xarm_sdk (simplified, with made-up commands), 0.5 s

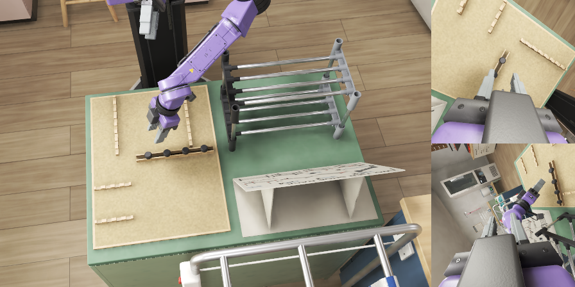R 414 -64 413, 86 -30 -42, -34 29 -90, 32. L 567 -98 147, 5 -35 -93, -97 -25 4, 38. Base. Camera 1274 -91 1357, -46 12 -88, 23 97 1
right.set_servo_cartesian([414.2, -64.5, 412.9, -115.1, 8.2, -113.3])
right.set_gripper_position(292)
left.set_servo_cartesian([567.2, -98.4, 147.4, 177.4, -20.8, -74.8])
left.set_gripper_position(343)
base.move(0.0, 0.0, 0.0)

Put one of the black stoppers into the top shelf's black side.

right.set_servo_cartesian([414.0, -64.1, 413.0, -115.0, 8.2, -113.2])
left.set_servo_cartesian([574.5, -139.8, 78.4, 179.6, -18.5, -72.6])
base.move(0.2, 0.0, 0.0)
